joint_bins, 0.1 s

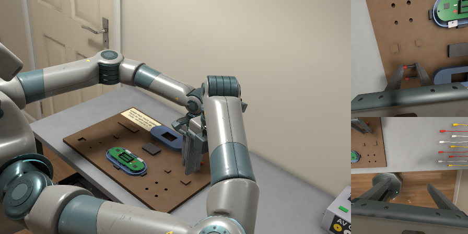R joints 123 65 -91 119 -63 108 -122, 443 -367 278, 0 0 -100, 0 -100 0, 128. L joints 92 5 -96 73 -86 85 -102, 664 -52 31, 0 0 -100, -19 98 0, 43. Torso joints 593. Base. Camera -91 -901 945, 52 66 -54, 81 -58 6

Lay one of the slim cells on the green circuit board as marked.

128 128 128 128 128 128 128 255 128 128 128 128 128 128 128 81 128 128 128 128
